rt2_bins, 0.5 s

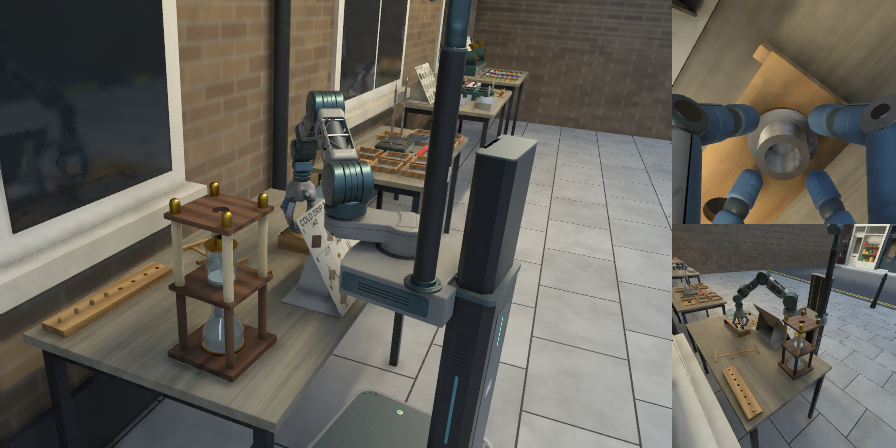R 546 -219 90, 0 1 -100, 100 1 0, 58, tips 0 -38 158, 38 0 157, 0 39 157, -38 0 157. Base. Camera -442 1252 835, 46 -80 -39, -85 -52 6

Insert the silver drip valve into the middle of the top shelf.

0 128 128 128 128 128 128 207 128 138 128 114 128 128 128 116 128 142 128 128 128 128 128
